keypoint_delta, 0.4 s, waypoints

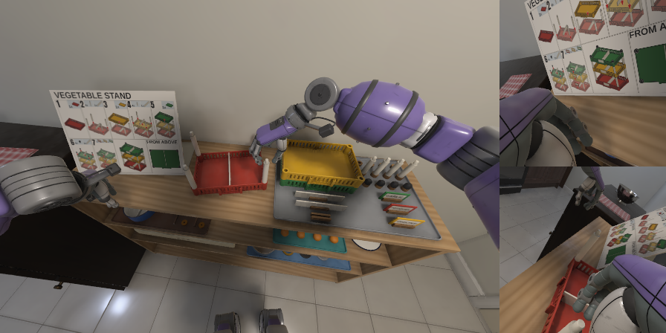R 53 376 344, -3 100 -2, -100 -3 0, 29, tips 15 24 124, 24 69 125, 6 68 125, -10 41 63. L -378 408 229, 0 100 0, 70 0 -71, 27, tips 15 -26 124, 24 -68 125, 6 -68 125, -10 -41 66. Base. Head -4 50. Camera 529, 0 76 64, 100 0 0

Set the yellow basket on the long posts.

R526472505495500505504500507t500500500i500500500m500500500r500499503 L543433539488499498499499496t500501500i500500500m500500500r500501500 B500500500 E500500
